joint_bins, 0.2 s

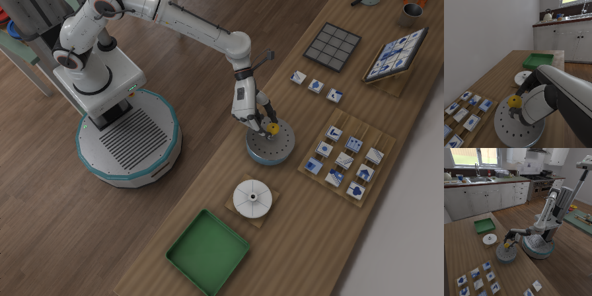R joints -39 38 80 -82 64 142, 780 340 149, 64 26 -72, 37 -93 0, 19, tips 21 38 176, 21 96 178, 9 62 91, -14 59 81, -31 59 74. Torso joints 418. Camera 1050 -104 1092, -32 25 -91, 68 74 -3

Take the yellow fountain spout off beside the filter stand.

128 128 128 128 128 128 9 128 128 128 128 128 128 128 130 126 128 130 127 128 128 127 128
